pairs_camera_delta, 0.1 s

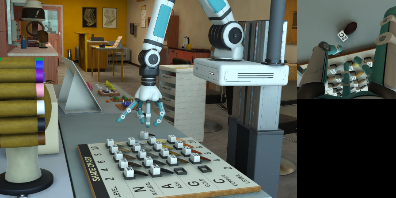R -3 91 1453, -2 98 18, 60 15 -78, 46, tips 0 -31 146, 112 -36 130, 18 25 146, -18 25 146, -113 -36 129. Base. Camera 433, 2 -98 -18

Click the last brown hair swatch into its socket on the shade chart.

position x=-11 y=+7 z=+38 rotation rx=+0.1 ry=-2.9 rz=-0.6 thumb thumb_x=+0 thumb_y=+1 thumb_z=-1 index index_x=+1 index_y=+0 index_z=-1 middle middle_x=+0 middle_y=+0 middle_z=+0 ring ring_x=+0 ring_y=+0 ring_z=+0 little little_x=+1 little_y=+0 little_z=+0 | base forward=+0 left=+0 turn_left=+0.0
